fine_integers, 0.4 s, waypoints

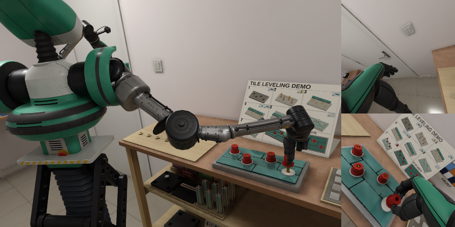R 65 -775 942, 3 1 -100, 97 -25 2, 19, tips 15 30 124, 24 66 125, 6 62 125, -11 43 56, -22 41 51. L 548 60 1295, 0 0 -100, -100 0 0, 96, tips 15 12 123, 21 -106 124, 4 -106 125, -13 -107 122, -28 -104 102. Base. Camera -705 -555 1412, 92 21 -33, 18 -97 -13
6464,-77531,94161,24789,19193,478,1880,1510,2975,12387,2379,6554,12513,609,6156,12480,-1057,4313,5574,-2205,4147,5065,54779,6047,129463,22202,-22213,-3,9600,1509,1198,12309,2107,-10567,12423,400,-10621,12529,-1252,-10689,12155,-2811,-10439,10221,0,0,0

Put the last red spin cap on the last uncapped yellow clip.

6487,-77561,93085,24785,19192,471,348,1706,4310,11992,2224,5556,12213,608,5827,12367,-1079,4338,5538,-2131,4067,5123,54811,6045,129473,22201,-22211,-4,9600,1509,1198,12309,2107,-10567,12423,400,-10621,12529,-1252,-10689,12155,-2811,-10439,10221,-8,0,1
